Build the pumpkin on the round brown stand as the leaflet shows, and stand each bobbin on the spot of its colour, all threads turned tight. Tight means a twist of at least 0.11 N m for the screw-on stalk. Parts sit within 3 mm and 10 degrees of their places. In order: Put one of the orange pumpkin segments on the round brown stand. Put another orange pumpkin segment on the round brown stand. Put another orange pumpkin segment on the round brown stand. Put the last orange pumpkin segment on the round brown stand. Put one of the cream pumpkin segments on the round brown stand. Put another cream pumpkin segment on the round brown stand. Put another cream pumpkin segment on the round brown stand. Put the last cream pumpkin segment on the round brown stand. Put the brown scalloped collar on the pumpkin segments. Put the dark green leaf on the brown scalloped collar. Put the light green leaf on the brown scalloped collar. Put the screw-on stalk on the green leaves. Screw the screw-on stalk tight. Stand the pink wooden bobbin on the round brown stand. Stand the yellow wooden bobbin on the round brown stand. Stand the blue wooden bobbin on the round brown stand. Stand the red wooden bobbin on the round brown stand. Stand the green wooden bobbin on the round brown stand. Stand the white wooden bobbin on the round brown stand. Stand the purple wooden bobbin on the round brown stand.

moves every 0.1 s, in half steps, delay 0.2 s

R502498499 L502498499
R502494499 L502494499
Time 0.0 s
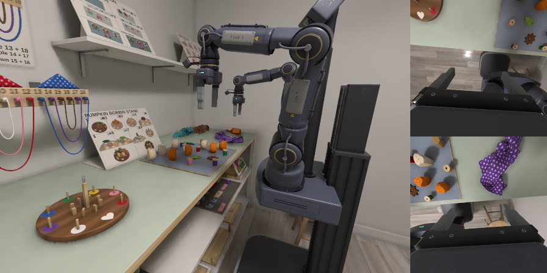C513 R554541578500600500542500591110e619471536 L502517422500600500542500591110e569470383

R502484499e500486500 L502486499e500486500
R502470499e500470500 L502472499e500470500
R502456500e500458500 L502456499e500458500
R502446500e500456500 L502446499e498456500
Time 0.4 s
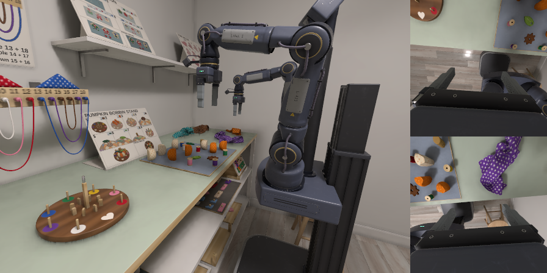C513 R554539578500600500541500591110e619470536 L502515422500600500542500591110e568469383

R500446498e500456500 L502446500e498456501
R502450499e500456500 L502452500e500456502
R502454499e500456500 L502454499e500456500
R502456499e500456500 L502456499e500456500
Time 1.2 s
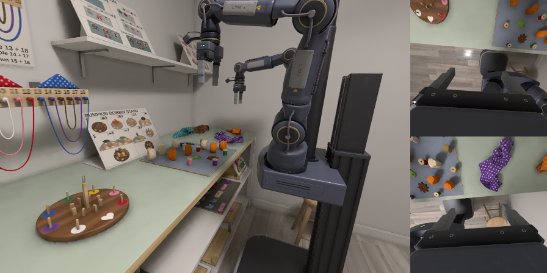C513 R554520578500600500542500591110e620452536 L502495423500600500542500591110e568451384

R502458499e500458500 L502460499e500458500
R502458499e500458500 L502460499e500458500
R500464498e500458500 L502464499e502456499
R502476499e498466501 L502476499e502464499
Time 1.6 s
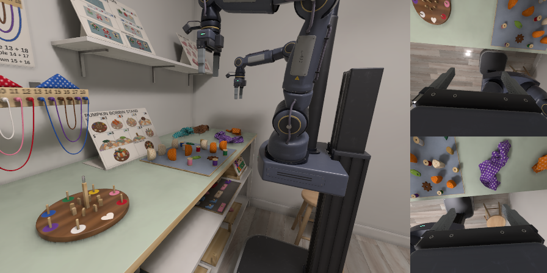C513 R554511578500600500542500591110e620444536 L502487423500600500542500591110e568443384

R502490499
hold
hold
hold
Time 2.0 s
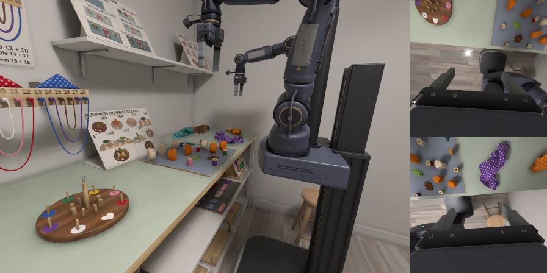C513 R554507578500600500542500591110e619437536 L502483423500600500542500591110e569436383

hold
B500500499
B499502493
B497506484
B495509473
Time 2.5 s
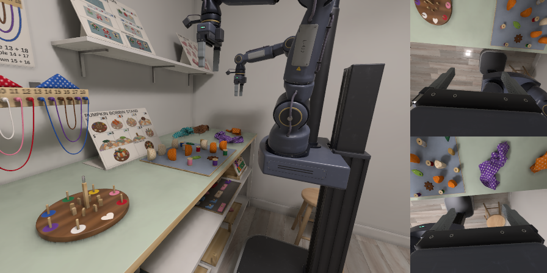C513 R555507578500600500542500591110e619437536 L502483423500600500542500591110e568436383

B493512464
B492515455
B491518446
B490521437
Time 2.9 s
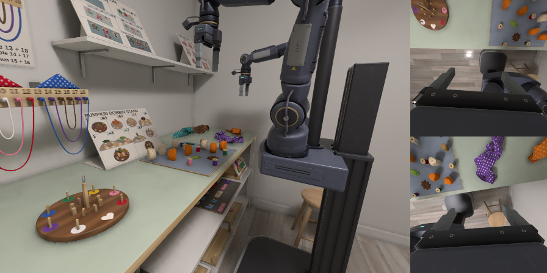C513 R566507578500600500549500587110e626437531 L500483427500600500549500587110e564436383

B489524431
B488526425
B487527422
B486528416
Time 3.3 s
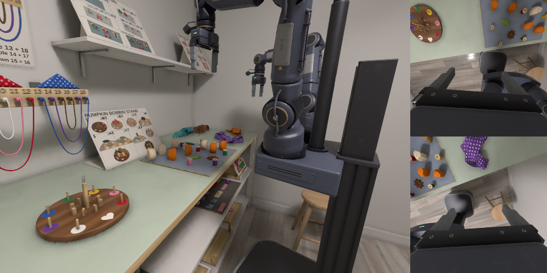C513 R589507574500600500564500577110e639437518 L497483438500600500564500577110e553436382

B486529415
B486529415
B486529415
B487528417
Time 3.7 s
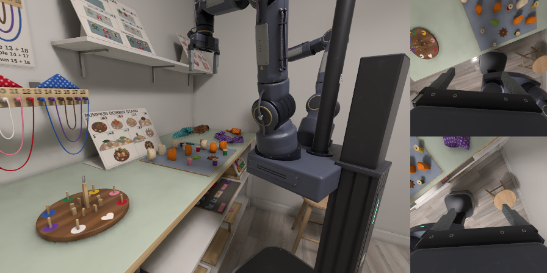C513 R618507562500600500580500560110e653437497 L497483451500600500580500560110e538436384

B487528418
B487527421
B488525428
B489523433
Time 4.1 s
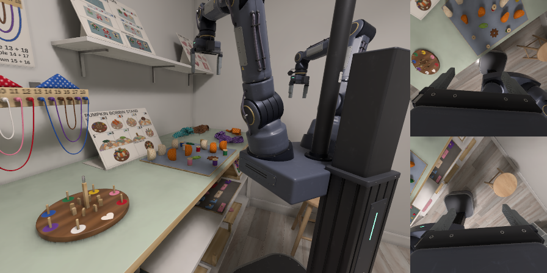C513 R643507544500600500592500539110e662437472 L499483465500600500592500539110e523436390

B491520442
B492517449
B492515456
B494511467
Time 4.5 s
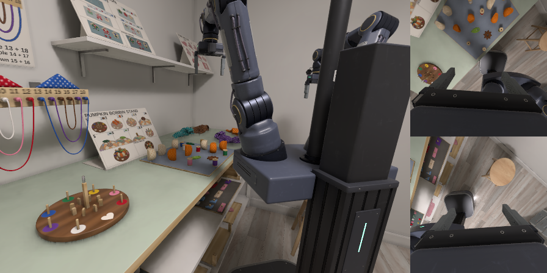C513 R659507526500600500598500521110e664437451 L503483475500600500598500521110e513436397

B496507477
B498504486
hold
hold
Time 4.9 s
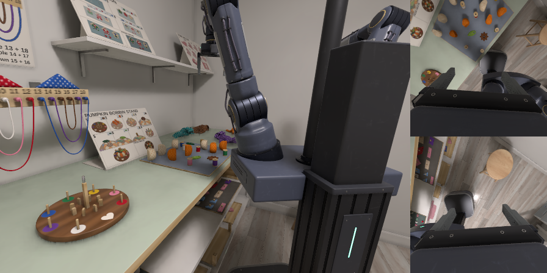C513 R666507517500600500599500513110e664437440 L506483480500600500599500513110e508436402

hold
L506526516500496500460
L514554534500494500460
L520578552500490500460
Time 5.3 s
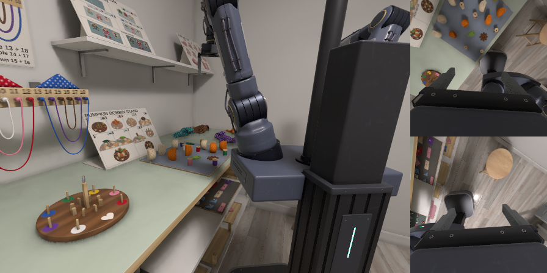C513 R666507516500600500599500512110e664437439 L506483480500600500599500512110e508436403

L524588560500488500467
L525594564502488500500
L525594564502488500500
L523594565502488500500
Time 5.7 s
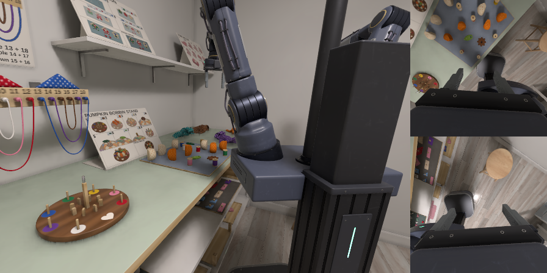C513 R666507517500600500599500512110e664437439 L510500491500600499598500520067e507436412

L525596566502488500500
L525594564502488500500
L525594564502488499500
L525596566502488499500
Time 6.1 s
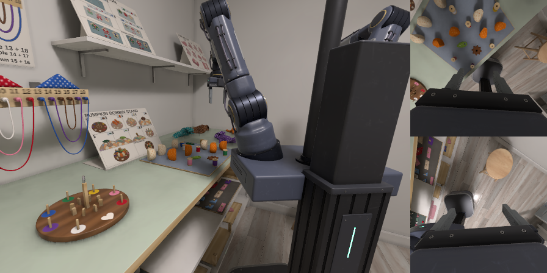C513 R666507517500600500599500512110e664437439 L515519505500600499596501528067e506438428

L525596566502488500500
L523592565502488500500
L525594566502488500500
L523594565502488500500
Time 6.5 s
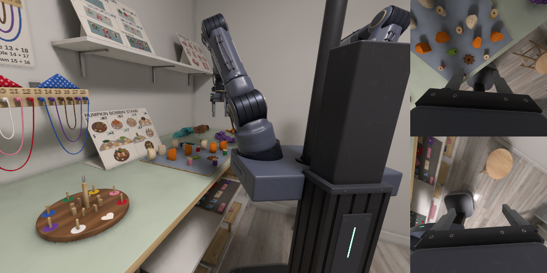C513 R666507517500600500599500512110e664437439 L521539518500600499593500536067e506444447

L525594566502488500500
L523592565502488500500
L524590563502488500500
L520576552502490500500
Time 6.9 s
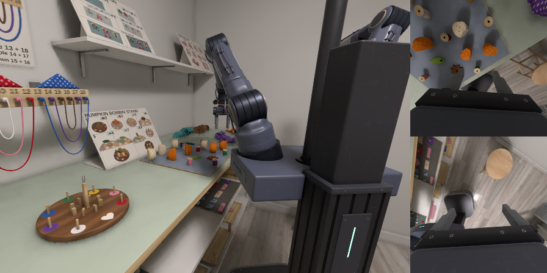C513 R666507517500600500599500512110e664437439 L526558532500600499590500544067e510455466

L513556538502492500500
L507528520
L502508507
hold
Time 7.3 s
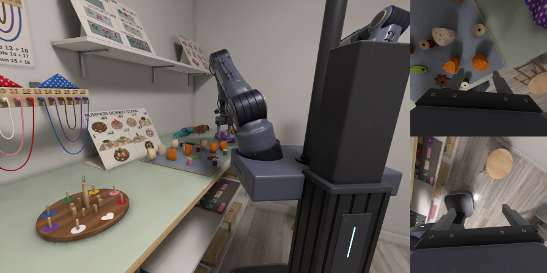C513 R666507517500600500599500512110e664437439 L529573542499600499587501550067e515467479

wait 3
L499498498
hold
hold
L499518498500502498500
L497540497500504498500
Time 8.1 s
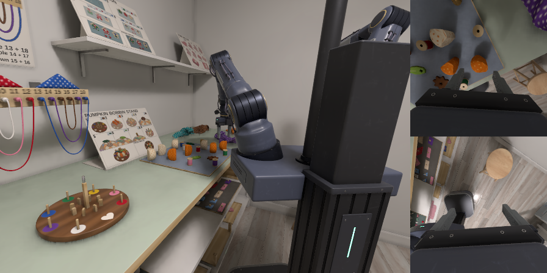C513 R666507517500600500599500512110e664437439 L530573542499600500587500550067e515468480

L497554497
L498554500
L500546500
L499538498
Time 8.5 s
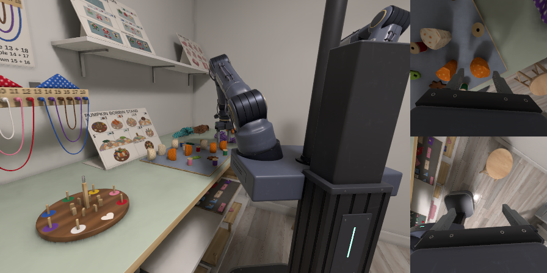C513 R666507517500600500599500512110e664437439 L529581542500600500588500548067e515472482

L499520498
hold
hold
L500498498
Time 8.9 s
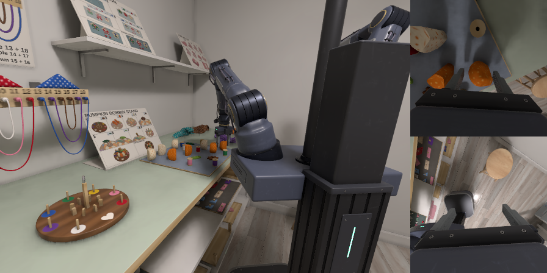C513 R666507517500600500599500512110e664437439 L529588542500600500588500548067e515477485

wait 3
L500500498
hold
L500498498
hold
hold
L500500498500500500460
L500500498500500500460
L499498498500500500460
L499498498
